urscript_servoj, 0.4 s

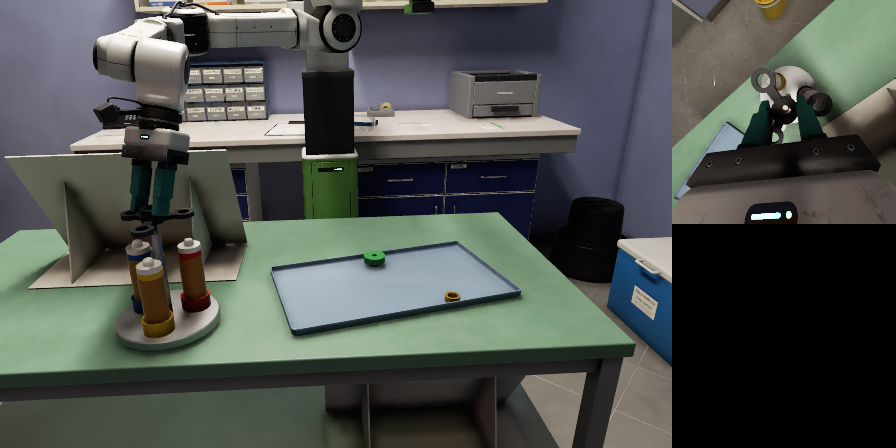R joints 68 91 -99 70 -97 65 34, 891 -337 219, 30 -17 -94, -49 -87 0, 35. Torso joints 543. Base. Camera 1651 -84 470, -93 5 -36, 7 100 -2
servoj([1.1947, 1.5858, -1.7197, 1.2174, -1.6940, 1.1415, 0.5861])
rq_move(160)
set_torso([0.543])
set_base([0.000, 0.000, 0.0000])

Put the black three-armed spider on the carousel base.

servoj([1.1931, 1.5723, -1.7295, 1.2157, -1.7049, 1.1274, 0.5906])
rq_move(186)
